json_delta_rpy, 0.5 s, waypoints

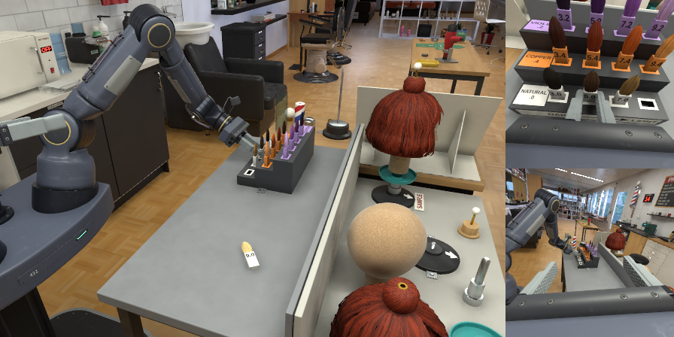R 342 -87 358, 29 95 -7, 93 -27 24, 110. L 462 534 53, 85 0 -53, 0 -100 0, 21. Base. Camera 836 -460 559, -32 82 -48, 93 36 -2

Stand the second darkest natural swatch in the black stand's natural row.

{"right": {"position": {"x": -0.3, "y": -0.3, "z": 0.0}, "rotation": {"roll": 0.0, "pitch": -0.1, "yaw": 0.0}}, "left": {"position": {"x": -0.3, "y": -0.1, "z": 0.1}, "rotation": {"roll": 0.0, "pitch": 0.0, "yaw": -0.5}, "grip": 0.38}, "base": {"forward": 0.0, "left": 0.2, "turn_left": 0.0}}
